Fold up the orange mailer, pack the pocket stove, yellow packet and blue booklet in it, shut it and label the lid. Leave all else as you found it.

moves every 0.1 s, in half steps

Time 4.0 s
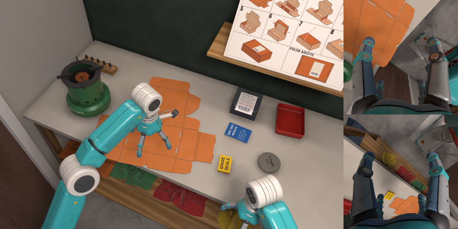C553 R559730318500600500411500545126t500427623i572500623m500572623r428500623e577699252 L483719383500600500589500455126t500573623i573500623m500427623r427500623e435697339

R499498497 L499496497
R499494497 L499494497
R499486497e504496502 L499486497e495494504
R497476496e505488503 L497476496e493486508
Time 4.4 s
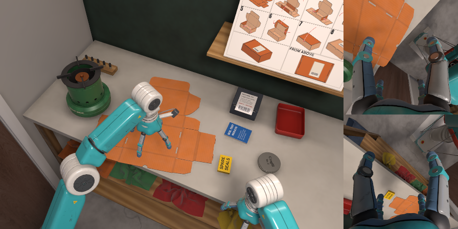C553 R559728318499600500411500545126t500427623i572500623m500572623r428500623e577699252 L483717383500600500589500455126t500573623i573500623m500427623r427500623e435697339

R497468496e504480502 L497466496e494480506
R497460496e502472501 L499460497e500476504
R498454499503500499500e500464500 L499452497501500498500e505470503
R498448499e496464503 L498448499e518474496
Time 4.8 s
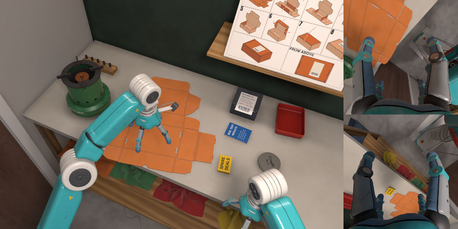C553 R558719318500600501411499545126t500427623i572500623m500572623r428500623e577692253 L483708383501600500589499455126t500573623i573500623m500427623r427500623e436692340

R499446497e495464504 L497446496e523470487
R499450497e495462504 L498442492502500501500e512458482
R499452497e496460503 L494434485504500500500e497448480
R498452499e495460502 L492432485504500497500e491446484
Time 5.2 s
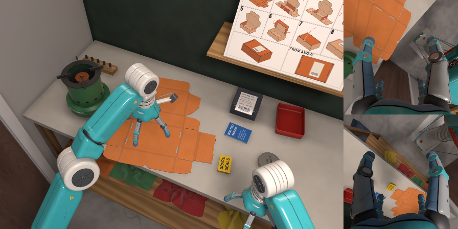C553 R558708317500600501411499545126t500427623i572500623m500572623r428500623e577684253 L482695381502600503589500455126t500573623i573500623m500427623r427500623e438683337

R498452499e495458502 L492430485504500497500e491446484
R498452499e495458502 L493434487503500499500e490446485
R499454497e496460503 L492434485503500499500e490446485
R499454497e497460501 L493436487503500499500e491448488
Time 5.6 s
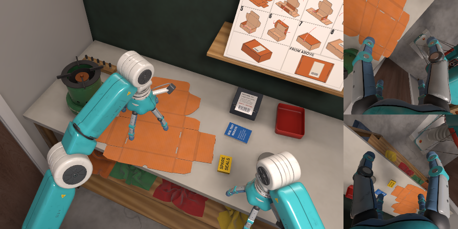C553 R558698317500600501411500545126t500427623i572500623m500572623r428500623e576674253 L480681378504600506589499455126t500573623i573500623m500427623r427500623e437671333

R500454500e496458503 L493436487503500499500e491448488
R500452500e496458503 L495438488503500499500e491448488
R498454499e496460503 L495438488e492450489
R499452497500500500500e496458503 L493436487503500499500e493448487
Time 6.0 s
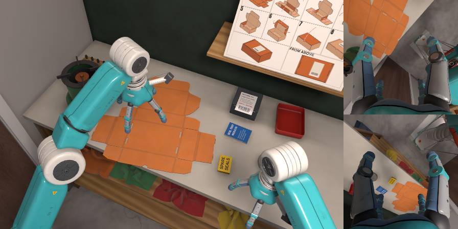C553 R558689318500600501411500545126t500427623i572500623m500572623r428500623e576665254 L479668376505600508589499455126t500573623i573500623m500427623r427500623e435659331

R501452498e496458503 L495438488e492450489
R498452499e496458503 L495438488e492450489
R498456499e499460502 L496442491502500501500e492452493
R498454499e498460504 L496440491502500501500e493452492
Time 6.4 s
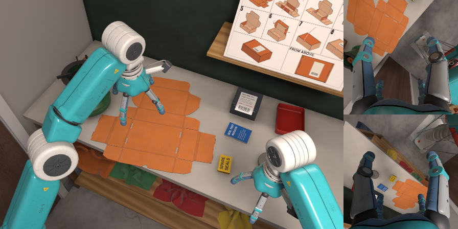C553 R559679318500600500411500545126t500427623i572500623m500572623r428500623e575656254 L478656374505599510589500454126t500573623i573500623m500427623r427500623e434648328

R501454498e499460502 L495444493500500500500e492452493
R501454498500500500500e498460504 L496442491500500500500e492452493
R498452499e500460504 L497442494500500500500e494452494
R498456499e500462504 L497446494e493454496
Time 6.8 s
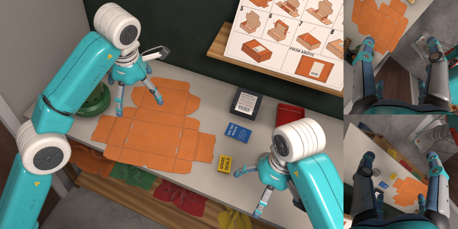C553 R559669318500600500411500545126t500427623i572500623m500572623r428500623e575647255 L477644372507599511589499454126t500573623i573500623m500427623r427500623e433637326

R500464500e504464502 L498456495500500500500e490454501
R500472500e505474503 L498466495e486460501
R498480499e505486503 L497476496e492474498
Re503498504 Le496490498
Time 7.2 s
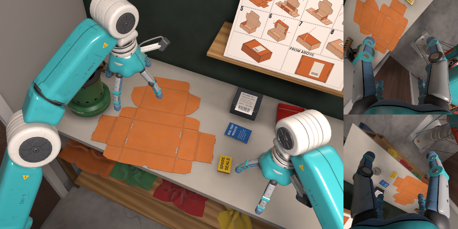C553 R559664318500600500411500545126t500427623i572500623m500572623r428500623e576641255 L477638372506599511589499454126t500573623i573500623m500427623r427500623e431629326

hold
hold
hold
hold
hold
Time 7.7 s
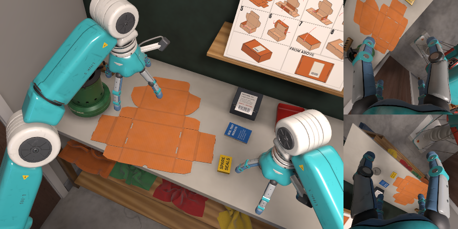C553 R559664318500600500411500545126t500427623i572500623m500572623r428500623e576642255 L477638372506599511589499454126t500573623i573500623m500427623r427500623e431629326

B500500506
B499500517
R499496497 B498500533
R496496498 L495494497 B498501546
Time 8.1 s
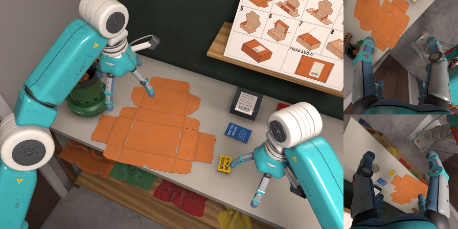C553 R555664323500600500408500540126t500427623i572500623m500572623r428500623e576641260 L470638371506599511592499460126t500573623i573500623m500427623r427500623e428629324

B497502557
B497504565
R499498502 L499500502502498501500 B497505573
L496498498 B497508574
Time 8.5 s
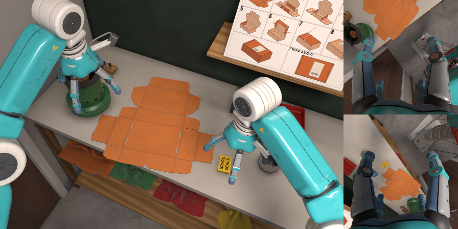C553 R540664339500600500402500521126t500427623i572500623m500572623r428500623e573642280 L447638370503599513598500479126t500573623i573500623m500427623r427500623e416629316

L496496498500500500500 B497510573
B497513570
L502498501 B497515564
B498517556
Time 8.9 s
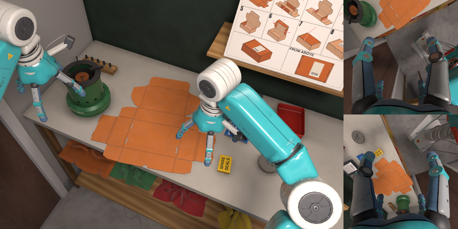C553 R523664351500600500400500503126t500427623i572500623m500572623r428500623e567641300 L426638364501599513600500497126t500573623i573500623m500427623r427500623e405628304

B500519545
B502520532
R500498500 L501498503 B503522515
L504498502
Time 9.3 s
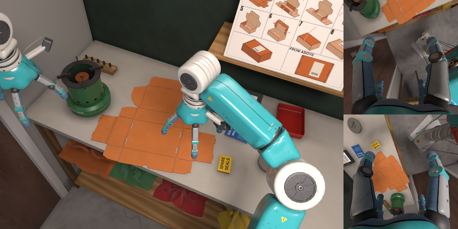C553 R516664355500600500400500496126t500427623i572500623m500572623r428500623e562641309 L418638362500599513600499505126t500573623i573500623m500427623r427500623e401628299

hold
R503496495500500500500
R499496497
R500498500
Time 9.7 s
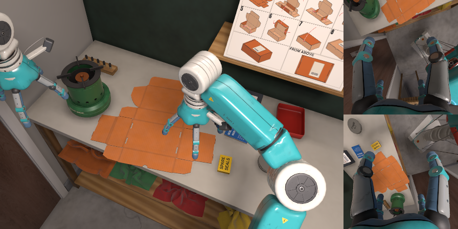C553 R516664355500600500400500496126t500427623i572500623m500572623r428500623e562641309 L418638361500599513600500505126t500573623i573500623m500427623r427500623e402629299

hold
hold
hold
hold
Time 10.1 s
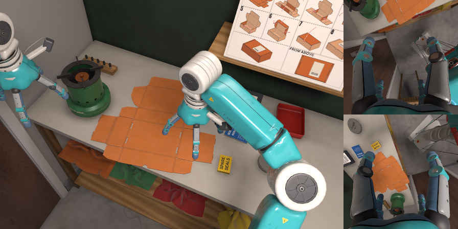C553 R516664355500600500400500496126t500427623i572500623m500572623r428500623e562641309 L419638361500599513600500505126t500573623i573500623m500427623r427500623e402629299

B501500501
B509500506
B525500516
B540501521
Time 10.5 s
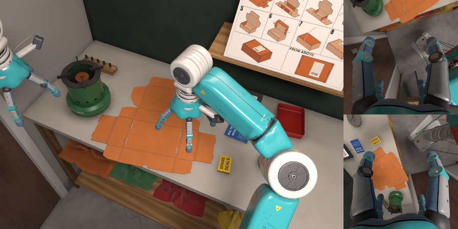C553 R510663362500600501400500491126t500427623i572500623m500572623r428500623e559641317 L412637363499599514600500509126t500573623i573500623m500427623r427500623e399629301

B549499519
B554498527
B554499531
R495494493 L496494491 B547500528
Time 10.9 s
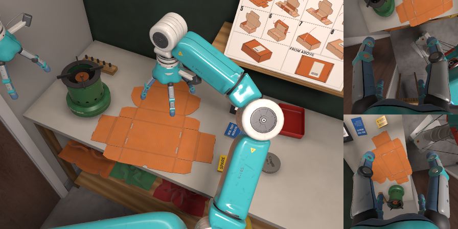C553 R497664391500600500402500481126t500427623i572500623m500572623r428500623e551641348 L400638383498599513598500519126t500573623i573500623m500427623r427500623e393629317

B535501518
R504496493 L503496495 B520502504
hold
hold
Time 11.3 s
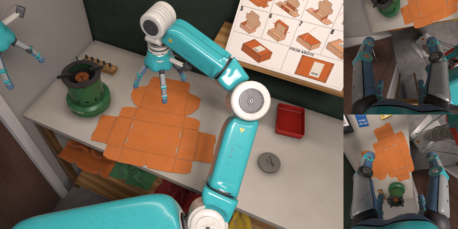C553 R494664398500600500402500480126t500427623i572500623m500572623r428500623e547641361 L397638389498599512598500521126t500573623i573500623m500427623r427500623e390629324

hold
L496500503
hold
hold
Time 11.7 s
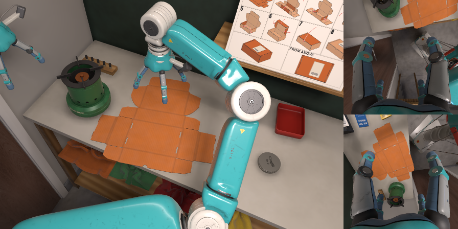C553 R494664399500600500402500480126t500427623i572500623m500572623r428500623e547641360 L396638389498599512598500521126t500573623i573500623m500427623r427500623e390629325

hold
hold
hold
hold
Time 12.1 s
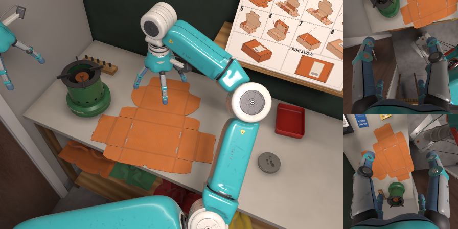C553 R494664398500600500402500480126t500427623i572500623m500572623r428500623e547641360 L397638389498599513598500521126t500573623i573500623m500427623r427500623e390629324

B500500497
B500500488
B501500475
L504496497 B502499461
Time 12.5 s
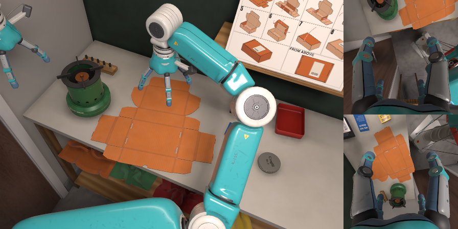C553 R499664396500600500401500484126t500427623i572500623m500572623r428500623e549641357 L401638391498599513599499516126t500573623i573500623m500427623r427500623e391629326

R503498499 B502498450
Le508498498 B502497441
R503498499 L502498501 B502495433
B502493429
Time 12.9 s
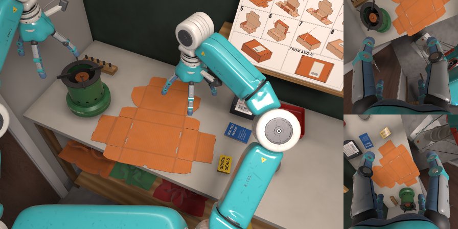C553 R518664387500600500400500503126t500427623i572500623m500572623r428500623e559641341 L421638400501599513600500498126t500573623i573500623m500427623r427500623e399629338

B503491427
R500498500 B503488428
B503486433
B502483443
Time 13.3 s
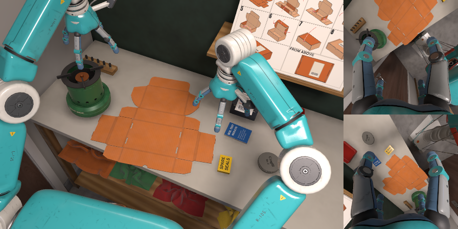C553 R539664372500600500403500526126t500427623i572500623m500572623r428500623e568641317 L448638408504599512597500474126t500573623i573500623m500427623r427500623e412629352

B500481454
L497498501 B499479462
B498477467
B497475479
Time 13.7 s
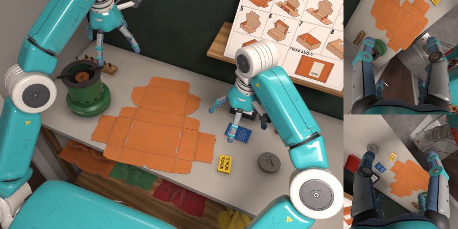C553 R547664365500600500407500536126t500427623i572500623m500572623r428500623e571641305 L461638410505599512593500464126t500573623i573500623m500427623r427500623e420629359

R497498501 B496474488
L494496494
hold
hold
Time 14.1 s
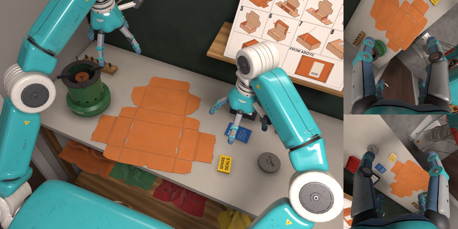C553 R547664364500600500407500537126t500427623i572500623m500572623r428500623e570641303 L461638409505599512593500463126t500573623i573500623m500427623r427500623e420628359

hold
hold
hold
hold
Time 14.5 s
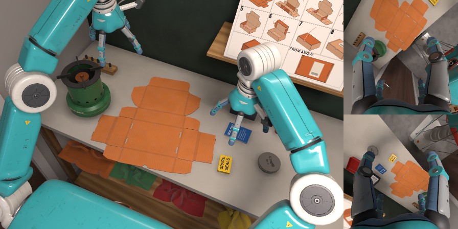C553 R548664363500600500407500538126t500427623i572500623m500572623r428500623e570641302 L462638409505599512593500463126t500573623i573500623m500427623r427500623e421628359

hold
R500498500 L500498500 B500500500
B503500498
B507500494
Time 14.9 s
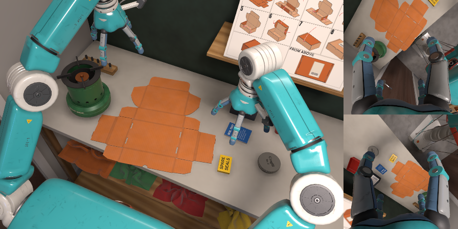C553 R549664363500600500408500539126t500427623i572500623m500572623r428500623e571641302 L463638410505599512592500461126t500573623i573500623m500427623r427500623e421628360

B507500496
hold
hold
hold
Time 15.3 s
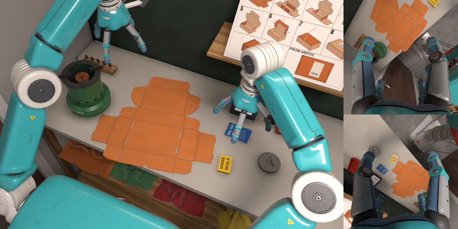C553 R549664364500600500408500539126t500427623i572500623m500572623r428500623e571641302 L464638411505599512592500461126t500573623i573500623m500427623r427500623e423628362

hold
hold
hold
hold
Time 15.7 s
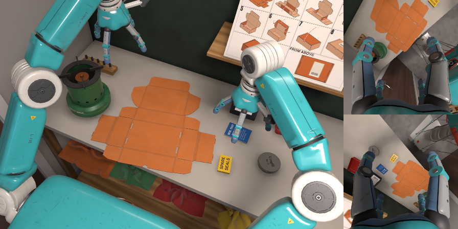C553 R550664364500600500408500539126t500427623i572500623m500572623r428500623e571641303 L464638412505599512592500461126t500573623i573500623m500427623r427500623e423628362

hold
hold
hold
hold
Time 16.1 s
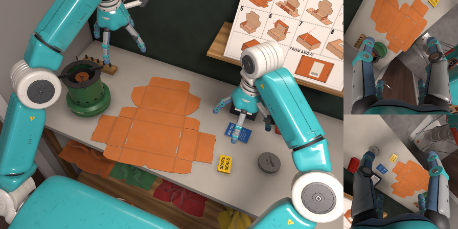C553 R550664364500600500408500539126t500427623i572500623m500572623r428500623e571641303 L464638412505599512592500461126t500573623i573500623m500427623r427500623e423628362

L500502500
L500508500497498501500
L501518503494498503500
L505530507493498505500
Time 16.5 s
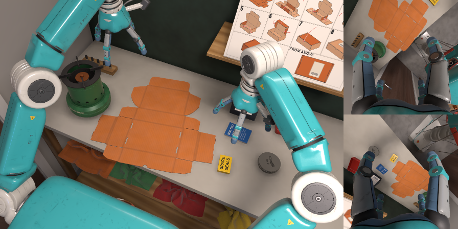C553 R549664364500600500408500539126t500427623i572500623m500572623r428500623e571641303 L464642412503600509593500462126t500573623i573500623m500427623r427500623e422629363

L506542510490496506500
L504550509486494508500
L504560509485494510500
L504572509484492512500
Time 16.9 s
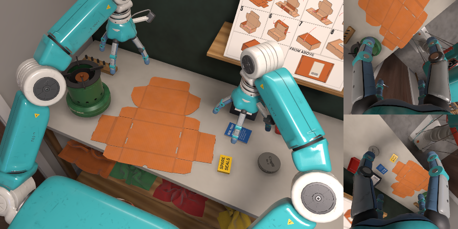C553 R549664364500600500408500539126t500427623i572500623m500572623r428500623e571641303 L466654415496600499594503466126t500573623i573500623m500427623r427500623e423632367

L503582506482492513500
L501592503479492514500
L498600499477492517500
L495608493476490519500
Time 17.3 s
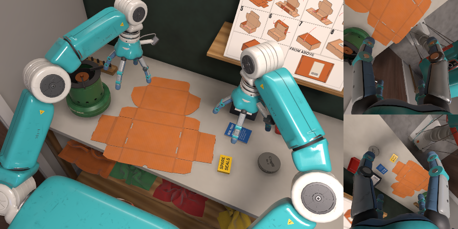C553 R549664364500600500408500539126t500427623i572500623m500572623r428500623e571641303 L465676415485597482595509471126t500573623i573500623m500427623r427500623e423637373

L492614485473490520500e495536538
L487618474472492521500e494540540
L481622464471492523500e495542538
L479626450470490522500e495546538
